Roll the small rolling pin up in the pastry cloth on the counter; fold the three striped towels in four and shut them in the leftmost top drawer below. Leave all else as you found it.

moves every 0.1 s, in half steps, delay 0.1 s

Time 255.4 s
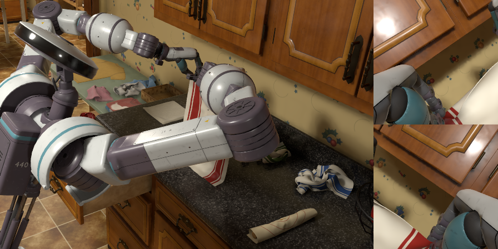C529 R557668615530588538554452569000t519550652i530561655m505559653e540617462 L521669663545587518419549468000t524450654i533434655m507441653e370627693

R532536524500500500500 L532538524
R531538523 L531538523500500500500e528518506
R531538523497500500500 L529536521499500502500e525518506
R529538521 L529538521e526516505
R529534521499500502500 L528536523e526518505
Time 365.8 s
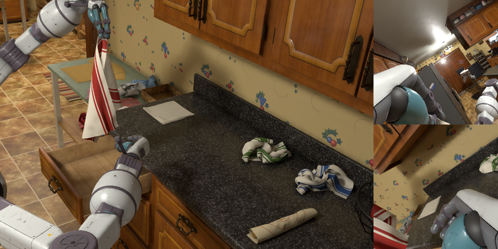C529 R453721611443531576580500560036t521530653i530586654m506586654e443703441 L429625648529577443466564569000t515449653i530442653m509435656e322671702

hold
hold
hold
hold
hold
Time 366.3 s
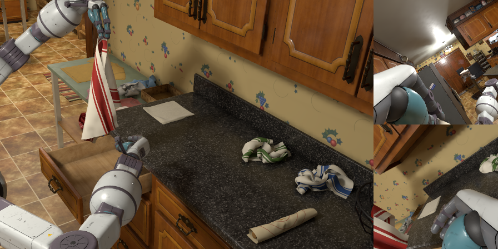C529 R453721611443531576580500560036t521530653i530586654m506586654e443703441 L429625648529577443466564569000t515449653i530442653m509435656e322671702

hold
hold
hold
hold
hold
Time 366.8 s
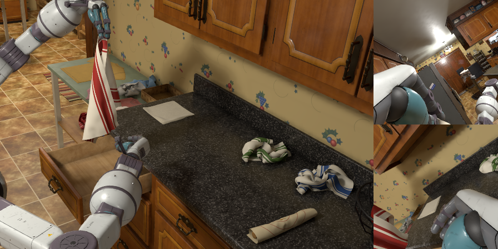C529 R453721611443531576580500560036t521530653i530586654m506586654e443703441 L429625648529577443466564569000t515449653i530442653m509435656e322671702

hold
hold
hold
hold
hold
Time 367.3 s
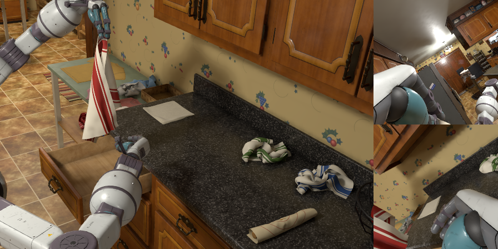C529 R453721611443531576580500560036t521530653i530586654m506586654e443703441 L429625648529577443466564569000t515449653i530442653m509435656e322671702

hold
hold
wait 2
R512496504498494499500 L497500498500502500500
R527492508498486499500 L496502495
R536490509500478497500 L496504492
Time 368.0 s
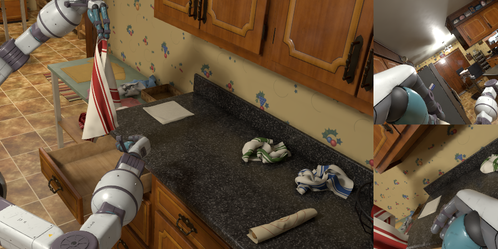C529 R455720612441532575579500562036t521530653i530586654m506586654e443703442 L429625648529577443466564569000t515449653i530442653m509435656e322671702

R537490510500476497500 L496504489498502499500
R533488512498474496500 L492504487
R532488514498472496500t500499500i500501500m500501500 L492504487498502499500
R529488514498472496500 L492504484500502500500
R529490514498470496500 L494506481500504500500
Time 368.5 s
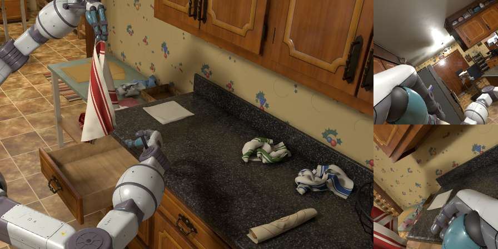C529 R462718614428534561564499576037t521529653i530586654m506586654e450709452 L428626645529576442467565569000t515449653i530442653m509435656e321672703

R526492512498468496500 L494506478
R523492512498466496500t500499500i500501500m500501500 L494506478497504500500
R516494512495466496500e531506573 L492506477
R510494513496466495500 L492508477
R507498510496466495500 L492508474498502499500
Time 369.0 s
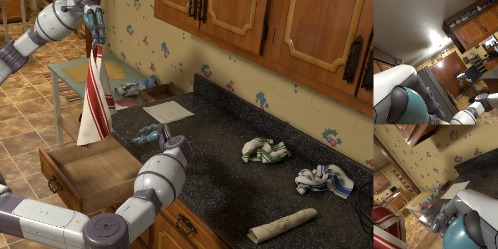C529 R468716616415539535537499593040t521528653i530588654m506588654e458710468 L426627639527576440469565569000t515449653i530442653m509435657e321673703

R503500510498466493500 L493508472498504499500
R496500509498466493500 L494506471
R487502510499466492500 L496508469498504499500
R479502512499466492500 L496508469e506512502
R470504513500468490500 L497508468497504500500
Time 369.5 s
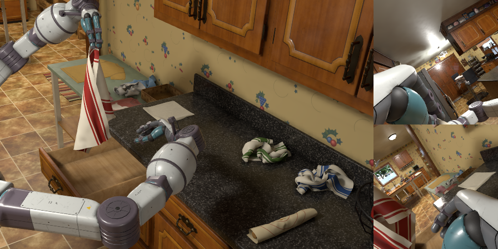C529 R467716617411544510511499599040t521528653i530588654m506588654e463710486 L424629632526575439471566569000t515449653i530442653m509434657e320674704

R466506515500470493500 L498508466
R462506514500472493500 L498506466500504500500
R460508513500474493500 L497506468
R460508510500474493500 L497506470498502499500
R460508510499478494500 L498504473497502500500
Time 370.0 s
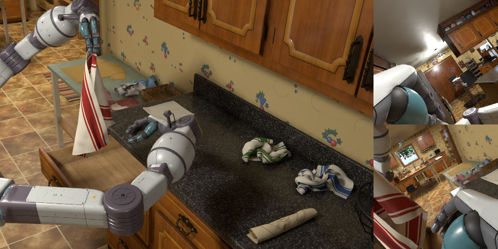C529 R458718619415550486483499599040t521528653i530588654m506588654e465709499 L423632623524575438473566570000t515448653i530442653m509433657e322676704

R463508510499480494500 L498506476
R476506505 L499504484
R492502501 L500502493
R500500500500498500500
hold
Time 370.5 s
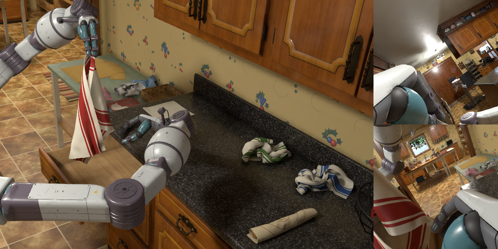C529 R452720621418553476472500596040t521528653i530588654m506588654e466708505 L423632619523574437474567570000t514448653i530442653m509432658e323676704

hold
hold
hold
R498498499
L498498499
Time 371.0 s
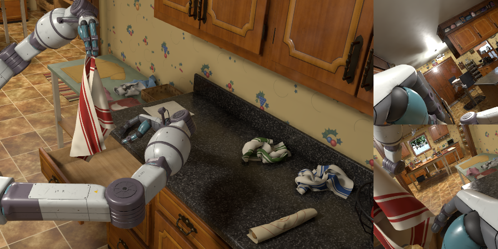C529 R452720621419553475471500596040t521528653i530588654m506588654e466708506 L423632619524574437474567569000t514448653i530443653m509432658e323676704

hold
hold
hold
hold
hold
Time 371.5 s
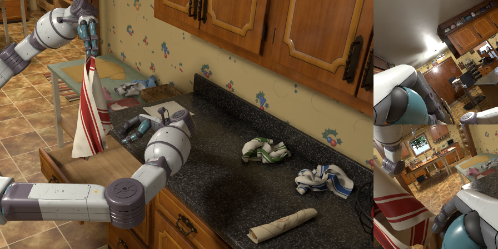C529 R452720620419553476471500596040t521528653i530588654m506588654e466708506 L423632619524574437474567569000t513448653i530443653m509432658e322676704

hold
hold
hold
hold
hold
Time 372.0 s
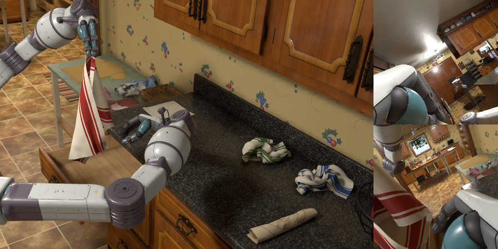C529 R452720620419553476471500596040t521528653i530588654m506588654e466708506 L423632619523574437474567569000t513448653i530443653m509432658e323676704

hold
hold
hold
hold
hold
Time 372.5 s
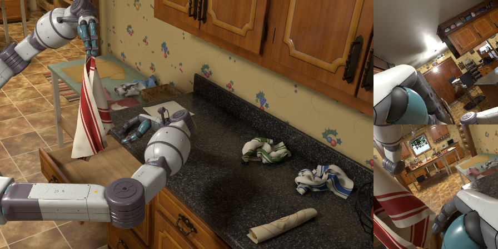C529 R452720621419553476471500596040t521528653i530588654m506588654e466708506 L423632619524574437474567569000t513448653i530443653m509432658e322676704

hold
hold
hold
hold
hold
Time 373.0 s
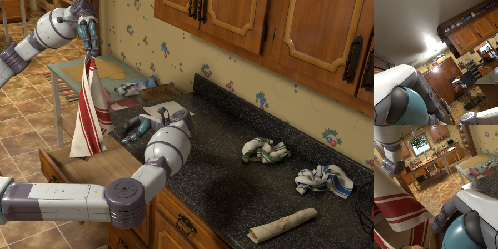C529 R452720621419553476471500596040t521528653i530588654m506588654e466708506 L423632619524574437474567569000t513448653i530443653m509432658e322676704

hold
hold
hold
hold
hold
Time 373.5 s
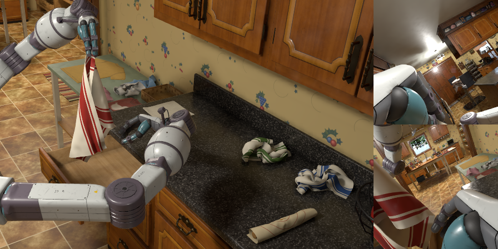C529 R452720621419553476471500596040t521528653i530588654m506588654e466708506 L423632619524574437474567569000t513448653i530443653m509432658e322676704

hold
hold
hold
hold
hold
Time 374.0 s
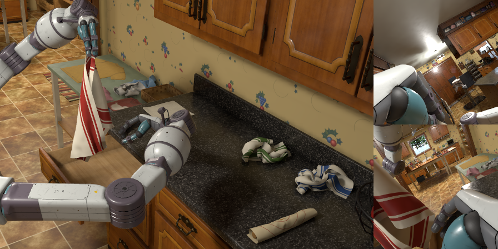C529 R452720621419553476471500596040t521528653i530588654m506588654e466708506 L423632619524574437474567569000t513448653i530443653m509432658e322676704

hold
hold
hold
hold
hold
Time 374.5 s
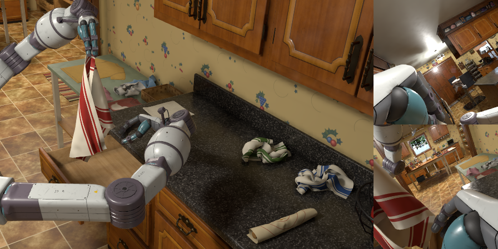C529 R452720621419553476471500596040t521528653i530588654m506588654e466708506 L423632619524574437474567569000t513448653i530443653m509432658e322676704

hold
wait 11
R490502497t500501500
R479504494t501506500i500497500m500498500e500508487
R473506492t500501500i500499500m500499500e499510482
R471508488t500503500i500496500m500496500e498508476 L500500500
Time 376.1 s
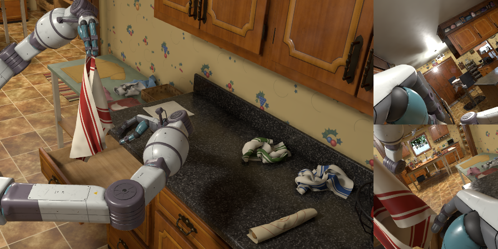C529 R449720620419553475471500596036t522531653i530587654m506587654e466709504 L423632619523574437474567569000t513448653i530443653m509432658e323676704

R470508487t500504499m500498499e498504473
R466510485t501515497i500491498m500496499e497506470
R466510485t500500501i500499500m500498500e498506476
R466510485t500504499i500496499m500498500e498506476
R469510484t499493502i500503501m500501501
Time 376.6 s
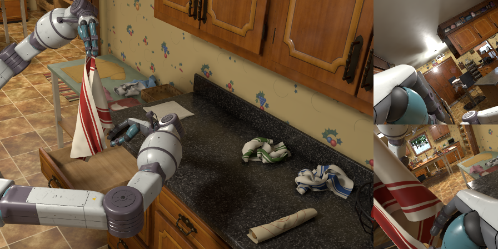C529 R441722617419553475471500596022t522540652i530580653m506583653e465710498 L423632619523574437474567569000t513448653i530443653m509432658e323676704

R472510484m500500501
R476508485
R478508489
R488506493
hold
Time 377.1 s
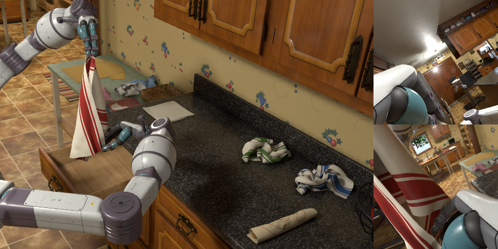C529 R434725613419553475471500596030t521533653i530583654m506583655e465711493 L423632619524574437474567569000t513448653i530443653m509432658e323676704

hold
R500500500
hold
hold
hold
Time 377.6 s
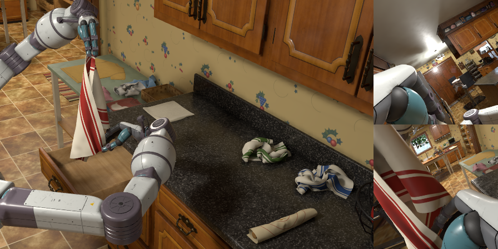C529 R434725613419553475471500596030t521533653i530583654m506583655e465711492 L423632619523574437474567569000t513448653i530443653m509432658e323676704

hold
hold
hold
hold
hold
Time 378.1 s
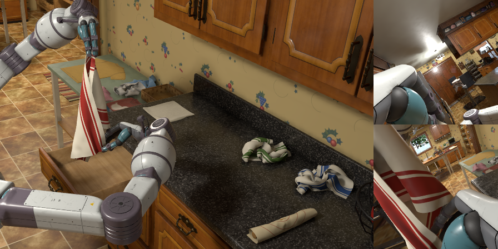C529 R434725613419553476471500596030t521533653i530583654m506583655e465711492 L423632619524574437474567569000t513448653i530443653m509432658e323676704

hold
hold
hold
hold
hold
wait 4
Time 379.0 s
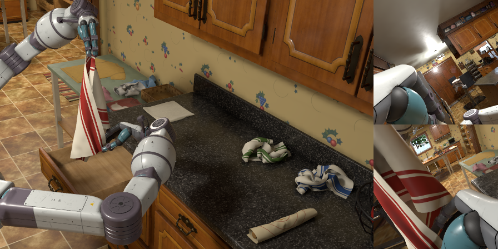C529 R434725613419553476471500596030t521533653i530583654m506583655e465711492 L423632619524574437474567569000t513448653i530443653m509432658e323676704

hold
hold
hold
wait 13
R500498500
R500496500t500503500i500499500m500498500
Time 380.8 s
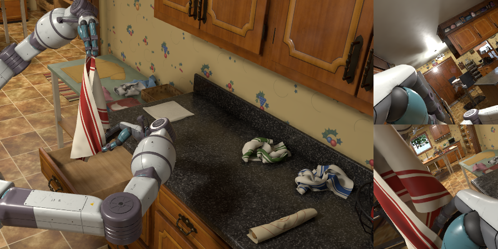C529 R434725613419553476471500596030t521533653i530583654m506583655e465711492 L423632619524574437474567569000t513448653i530443653m509432658e323676704

Rt500506500i500496500m500494500
Rt500506500
Rt500506500i500496500m500494500
Rt500505500i500496500m500494500
Rt500505500i500496500m500494500
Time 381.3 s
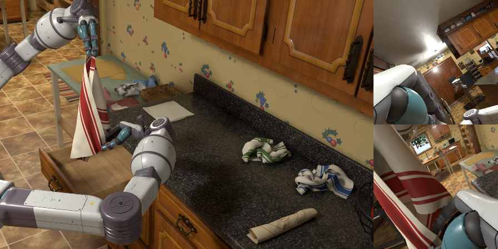C529 R434724613419553476471500596017t521540654i530578654m506576655e465711492 L423632619524574437474567569000t513448653i530443653m509432658e323676704

Rt500505500i500496500m500494500
Rt500505500i500496500m500494500
Rt500505499i500496500m500494499
Rt500505499i500495500m500494499
Rt500505500i500495500m500494500
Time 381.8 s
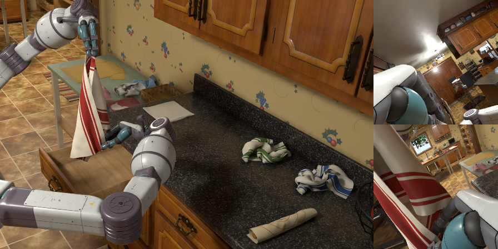C529 R434724613419553475471500596001t521548653i530572655m506567654e465711492 L423632619524574437474567569000t513448653i530443653m509432658e323676704

Ri500495500
Rt500503500i500495500m500496500
Rt500506499i500494499
Rt500504499i500493499
Rt500503499
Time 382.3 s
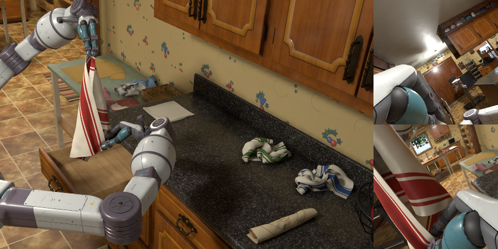C529 R434724613419553476471500596000t521549654i530568655m506562656e465711492 L423632619524574437474567569000t513448653i530443653m509432658e323676704

Rt501515495i499490496m501494497
Rt503528489i499483492m501491495
Rt504537483i498477489m501488493
Ri498477489
Ri497478490
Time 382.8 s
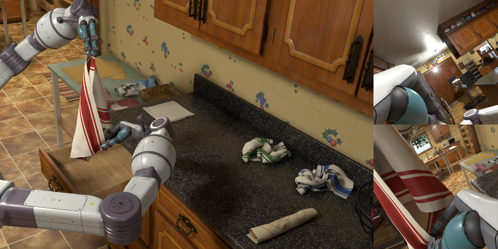C529 R434724613419553475471500596000t522551654i532565655m506560654e465711492 L423632619524574437474567569000t513448653i530443653m509432658e323676704

Rt503533485
hold
hold
hold
hold
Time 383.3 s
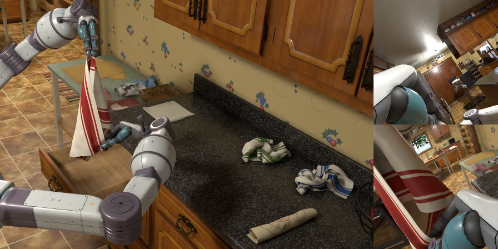C529 R434724613419553475471500596000t521552653i530566655m505559654e465711492 L423632619524574437474567569000t513448653i530443653m509432658e323676704

hold
hold
hold
hold
hold
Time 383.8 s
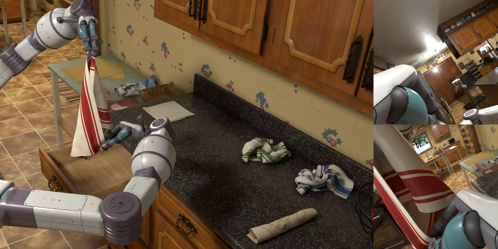C529 R434724613419553475471500596000t521552653i530566655m505559654e465711492 L423632619524574437474567569000t513448653i530443653m509432658e323676704

hold
hold
hold
hold
hold
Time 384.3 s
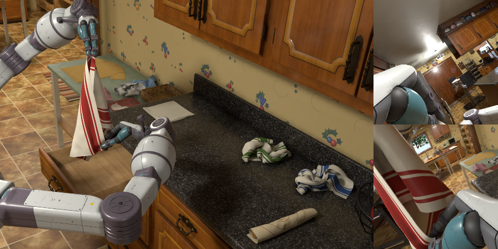C529 R434724613419553475471500596000t521552653i530566655m505559654e465711492 L423632619524574437474567569000t513448653i530443653m509432658e323676704

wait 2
R507500498501506496500 L494506511500494500500
R511498496502510491500 L490512523500488500500
R513496492504512488500 L486514532502484501500
R510494493504512488500 L485514534502484501500
R515496494504512488500 L485516536502482501500
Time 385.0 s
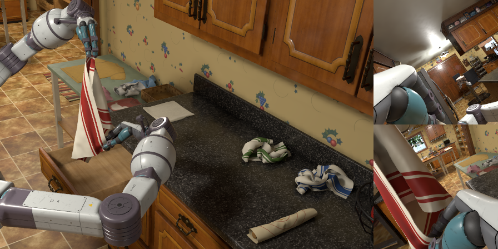C529 R436724612420557480476500597000t521552653i530566655m505559654e464709489 L422634623527574439469567568000t513448653i530443653m509432658e317677706

R516498495505512486500 L487518538502482501500
R516498495505514486500 L486520539502480501500
R515494494505516486500 L485520541502478501500
R515494494506516485500 L482520541502478501500
R514494495506516482500 L481520543502478501500
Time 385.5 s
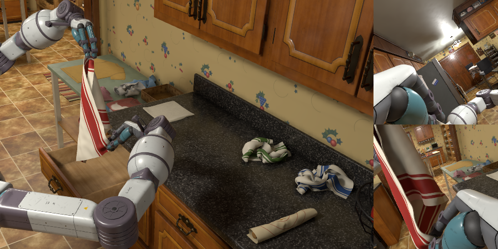C529 R440724611426566492488498599000t521552653i530566655m505559654e462706481 L419639633536575445457566562000t513448653i530443653m509432658e302678710

R517494498506518482500 L483522547502476501500
R513494500505518484500e490496470 L484522548500476503500
R513492500505518484500e488494466 L481524548500474503500
R513488500506518482500 L481526548502474501500e433504503
R514482501507518480500 L479524549502474501500e434508501
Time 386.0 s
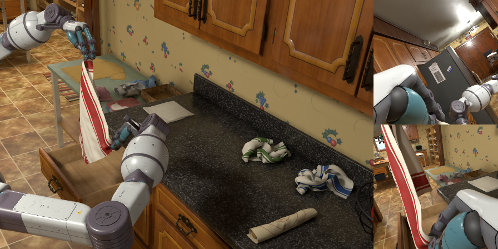C529 R443723611435576504500495600000t521552653i530566655m505559654e459704473 L415644644545576453445565553000t513448653i530443653m509433658e285680712

R512484501507520480500 L482528551500474503500
R512478504507520480500 L482522551502472501500
R510474503507520480500 L481524553503472502500
R509472504507520480500 L479526552503472502500
R509472504507520480500 L481526553502472501500
